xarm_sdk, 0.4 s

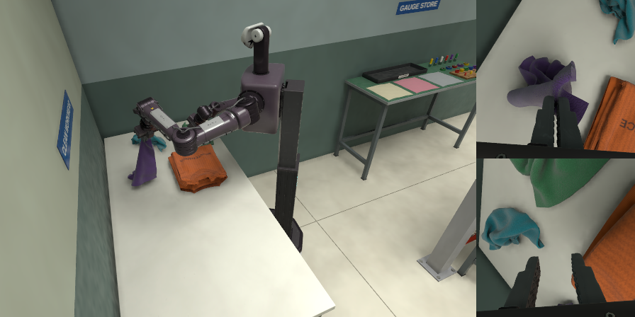R 501 -96 987, 60 -22 -77, -72 27 -64, 33. L 629 194 1098, 45 -28 -85, -55 -84 -1, 3. Base. Camera -161 1335 1921, 20 -78 -60, -97 -23 -3
right.set_servo_cartesian([501.1, -95.5, 986.6, -140.0, 0.1, -110.5])
right.set_gripper_position(254)
left.set_servo_cartesian([629.1, 193.9, 1098.4, -179.4, -31.9, -33.5])
left.set_gripper_position(23)
base.move(0.0, 0.0, 0.0)

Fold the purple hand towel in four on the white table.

right.set_servo_cartesian([501.2, -95.7, 986.6, -140.0, 0.1, -110.5])
left.set_servo_cartesian([623.1, 207.5, 1180.3, -177.4, -42.6, -27.1])
left.set_gripper_position(21)
